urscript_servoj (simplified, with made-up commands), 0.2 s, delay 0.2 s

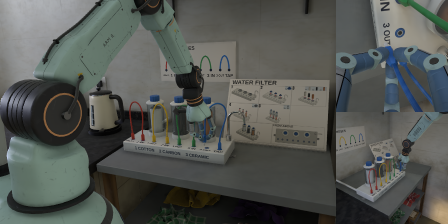R joints -11 43 95 -12 22 34, 600 102 107, 30 -1 -95, 93 -21 29, 7, tips 0 -13 146, 9 5 145, -10 6 146. Torso joints 318. Base. Camera -201 -546 495, 66 70 -27, 71 -70 -6
servoj([-0.1928, 0.7460, 1.6550, -0.2102, 0.3799, 0.5864])
rq_move(242)
set_thumb([0.000, -0.013, 0.146])
set_index([0.009, 0.005, 0.145])
set_middle([-0.010, 0.006, 0.146])
set_torso([0.318])
set_base([0.000, 0.000, 0.0000])

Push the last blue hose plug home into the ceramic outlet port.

servoj([-0.2426, 0.8088, 1.5779, -0.4671, 0.3701, 0.8271])
rq_move(240)
set_thumb([0.000, 0.005, 0.135])
set_index([-0.011, -0.006, 0.130])
set_middle([0.012, -0.009, 0.129])
